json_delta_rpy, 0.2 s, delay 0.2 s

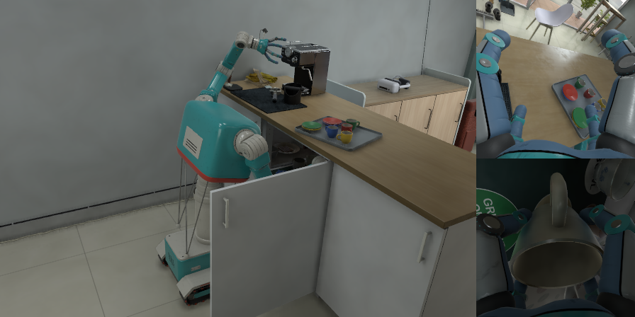R 559 -333 555, 57 -2 -82, 60 -67 43, 71, tips 0 -41 123, 41 0 123, 0 43 123, -42 0 123. L 491 163 1180, 84 -48 -24, 10 -31 95, 120, tips 0 67 123, 66 0 123, 0 -66 123, -67 0 123. Base. Camera -804 -1711 1618, 44 79 -43, 88 -48 3

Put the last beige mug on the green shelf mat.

{"right": {"position": {"x": 4.5, "y": -1.0, "z": -2.2}, "rotation": {"roll": -1.0, "pitch": 3.4, "yaw": -0.5}, "grip": 0.44}}
